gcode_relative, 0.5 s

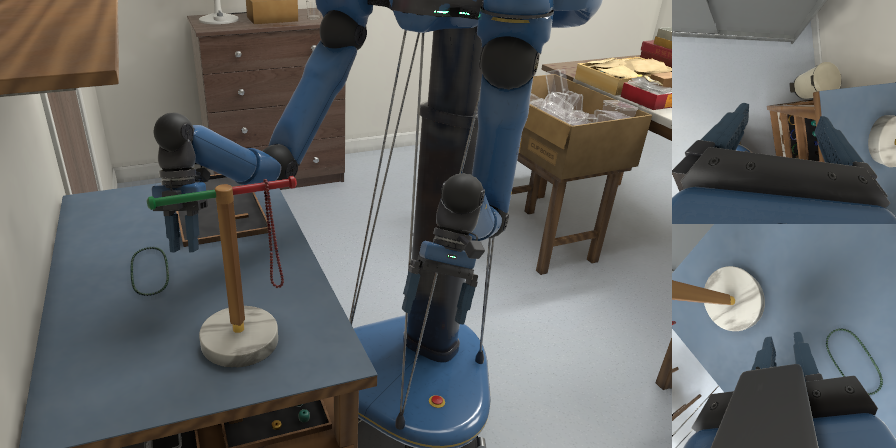R 653 -163 147, 23 24 -94, 52 -85 -9, 28. L 450 297 85, 49 10 -87, 61 -75 25, 94. Base. Camera 1244 710 777, -67 -55 -50, -63 78 0

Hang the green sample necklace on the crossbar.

T1 G91 G1 X5.3 Y-76.5 Z-82.9 A-11.7 B11.8 C-8.1 S28.5
